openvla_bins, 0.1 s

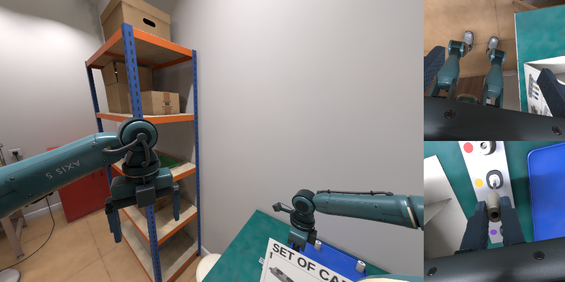R 296 395 500, 0 97 24, 64 -18 74, 15. L -142 189 322, 0 97 24, 88 -11 46, 110. Base. Camera 633, 0 -97 -24

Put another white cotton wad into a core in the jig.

127 131 129 128 128 128 1 128 128 128 128 128 128 255 128 128 128
